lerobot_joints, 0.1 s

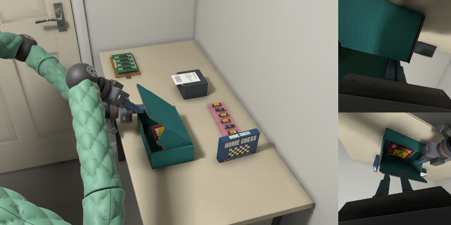R joints 50 38 -59 133 27 -99 43, 678 -92 247, 68 3 -74, -33 91 -27, 27. L joints 50 38 -83 113 -28 -66 94, 790 56 101, 98 -13 -17, 12 99 -5, 2. Torso joints 743. Base. Camera 400 -947 944, 34 70 -63, 90 -43 0
{"right_j1.pos": 50.4, "right_j2.pos": 38.4, "right_j3.pos": -58.6, "right_j4.pos": 132.6, "right_j5.pos": 26.5, "right_j6.pos": -99.5, "right_j7.pos": 43.5, "right_grip.pos": 25, "left_j1.pos": 49.9, "left_j2.pos": 38.5, "left_j3.pos": -83.4, "left_j4.pos": 112.7, "left_j5.pos": -28.4, "left_j6.pos": -66.1, "left_j7.pos": 94.4, "left_grip.pos": 2, "t1.pos": 742.7, "forward.pos": 0.0, "left.pos": 0.0, "turn_left.pos": 0.0}

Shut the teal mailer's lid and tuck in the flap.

{"right_j1.pos": 55.0, "right_j2.pos": 37.4, "right_j3.pos": -58.9, "right_j4.pos": 128.9, "right_j5.pos": 35.9, "right_j6.pos": -99.3, "right_j7.pos": 32.9, "right_grip.pos": 29, "left_j1.pos": 50.0, "left_j2.pos": 38.5, "left_j3.pos": -83.4, "left_j4.pos": 112.6, "left_j5.pos": -27.7, "left_j6.pos": -66.2, "left_j7.pos": 94.1, "left_grip.pos": 4, "t1.pos": 742.6, "forward.pos": -0.1, "left.pos": 0.0, "turn_left.pos": 0.0}
